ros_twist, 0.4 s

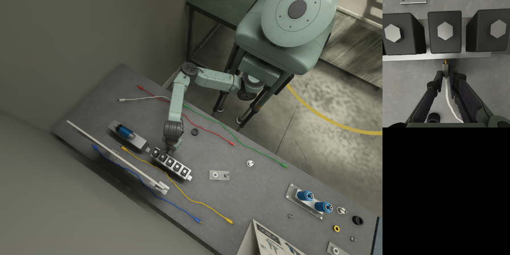R 750 -174 59, 9 -1 -100, -4 -100 0, 14. Base. Camera 920 -11 968, -34 -14 -93, -54 84 7

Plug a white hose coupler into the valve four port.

twist: {linear: {x: 0.009, y: -0.001, z: 0.000}, angular: {x: 0.00, y: 0.01, z: 0.00}}
gripper: {position: 0.000}
cmd_vel: {linear: {x: 0.000, y: 0.000}, angular: {z: 0.000}}
